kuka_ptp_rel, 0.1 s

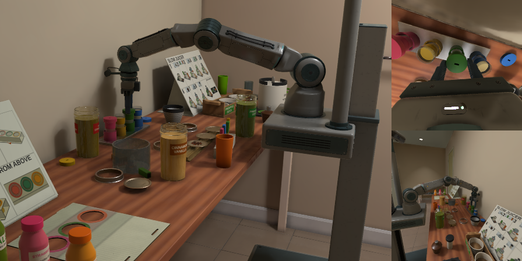R joints -18 68 -33 50 33 69 -27, 750 65 102, 1 0 -100, 32 -95 0, 51. Torso joints 556. Base. Camera -125 1772 569, 31 -91 -28, -94 -33 3

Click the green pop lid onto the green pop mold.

PTP_REL {A1 -0.09, A2 -0.69, A3 -0.05, A4 0.23, A5 -0.24, A6 0.41, A7 0.04}
GRIP(40.9)
